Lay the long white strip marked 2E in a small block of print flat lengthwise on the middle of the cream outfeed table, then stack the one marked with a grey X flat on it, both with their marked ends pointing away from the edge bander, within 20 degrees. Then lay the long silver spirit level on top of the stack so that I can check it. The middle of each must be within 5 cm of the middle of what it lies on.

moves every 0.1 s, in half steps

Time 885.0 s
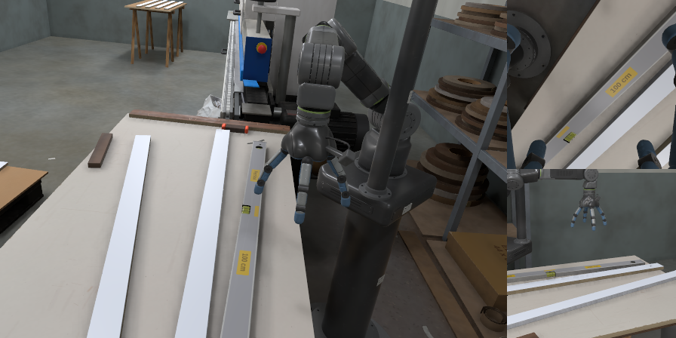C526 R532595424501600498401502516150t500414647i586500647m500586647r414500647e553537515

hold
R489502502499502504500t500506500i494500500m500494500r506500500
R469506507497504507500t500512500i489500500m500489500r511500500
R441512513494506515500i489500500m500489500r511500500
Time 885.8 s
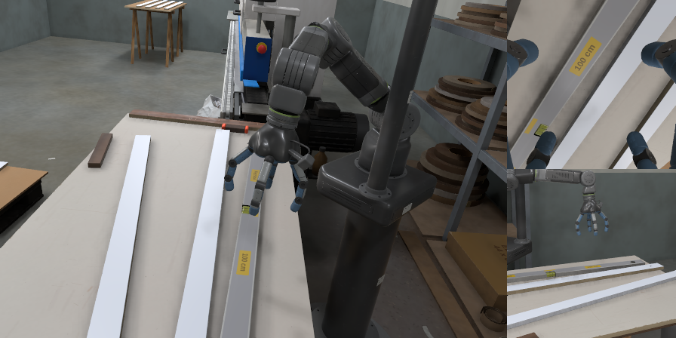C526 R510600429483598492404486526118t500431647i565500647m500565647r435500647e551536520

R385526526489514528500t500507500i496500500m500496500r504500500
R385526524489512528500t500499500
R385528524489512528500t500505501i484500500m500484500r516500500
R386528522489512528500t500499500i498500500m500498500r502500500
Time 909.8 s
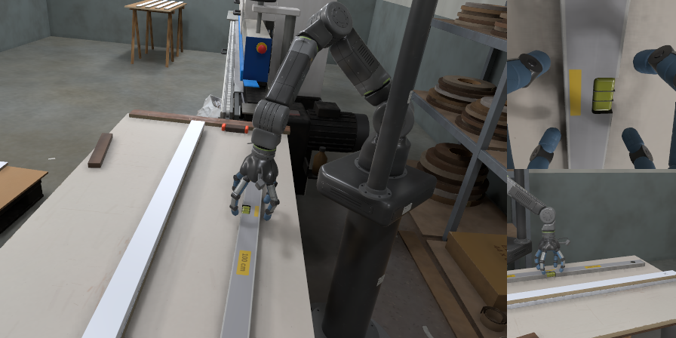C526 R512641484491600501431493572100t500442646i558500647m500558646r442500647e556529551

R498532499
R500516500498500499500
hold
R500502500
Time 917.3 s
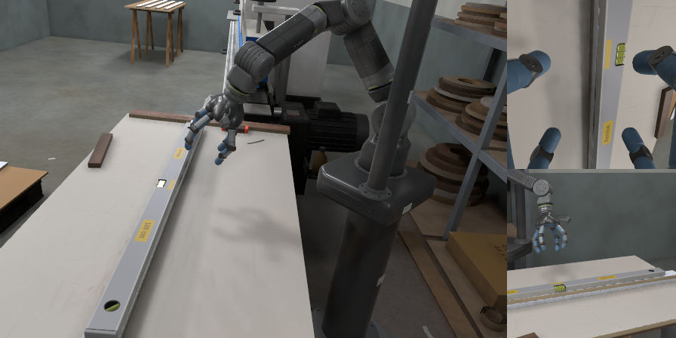C526 R479603494458591502436469571099t500442646i558500646m500558646r442500646e569519553

R506498500500500500500
R500500500
hold
hold
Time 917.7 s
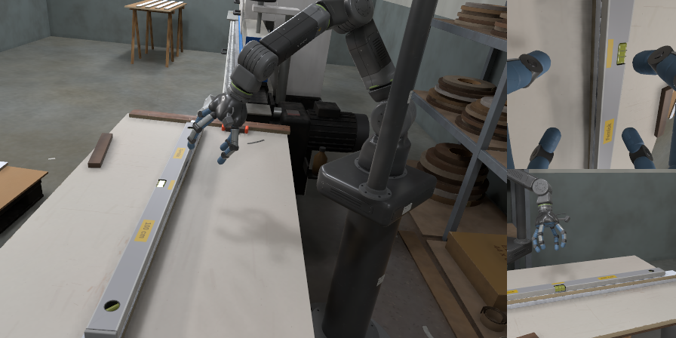C526 R480603494458591502437469571099t500442646i558500646m500558646r442500646e570518553

hold
hold
hold
hold
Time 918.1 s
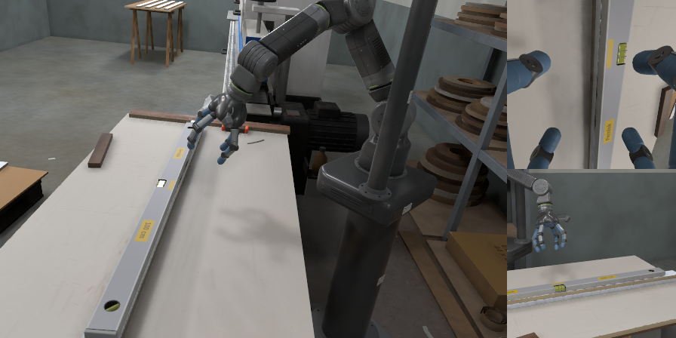C526 R480603494458591502436469571099t500442646i558500646m500558646r442500646e569519553

done
